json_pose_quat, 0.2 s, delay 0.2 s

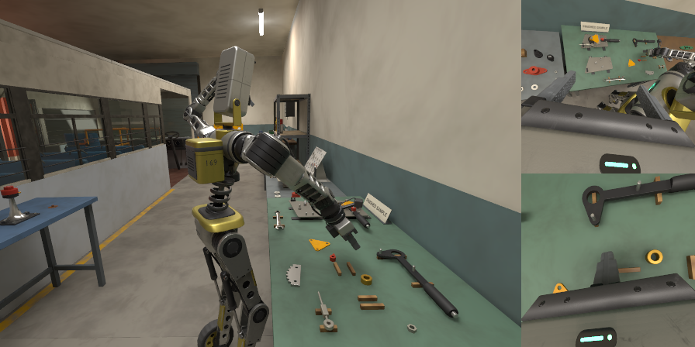R 273 -488 71, 52 -23 -82, -40 -92 1, 0. L 256 236 572, 37 -61 -70, -77 -62 14, 110. Base. Camera -369 -999 495, 48 85 -22, 87 -49 -2
{"right": {"position": [0.273, -0.488, 0.071], "rotation": [0.064, 0.935, -0.192, 0.293], "gripper": 0.000}, "left": {"position": [0.256, 0.236, 0.572], "rotation": [0.223, 0.841, -0.375, 0.319], "gripper": 0.110}, "base": [0.000, 0.000, 0.000]}

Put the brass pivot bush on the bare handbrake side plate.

{"right": {"position": [0.249, -0.512, 0.077], "rotation": [0.064, 0.936, -0.198, 0.285], "gripper": 0.057}}
